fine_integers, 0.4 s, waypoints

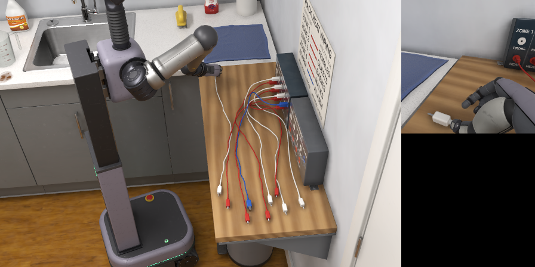R 458 125 44, 30 64 -71, 91 -42 0, 11, tips 12 22 104, 13 56 105, 5 36 62, -8 34 55. Base. Camera -174 -1566 1328, 23 70 -68, 93 -35 -5
45761,12464,4360,-21736,-13831,-9017,1116,1235,2249,10421,1304,5640,10507,482,3610,6250,-820,3379,5512,0,0,0

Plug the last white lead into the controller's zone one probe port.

46641,14535,2654,-21339,-14204,-8885,1101,1177,2229,10371,1298,5697,10500,472,3621,6272,-820,3433,5451,-4,2,0
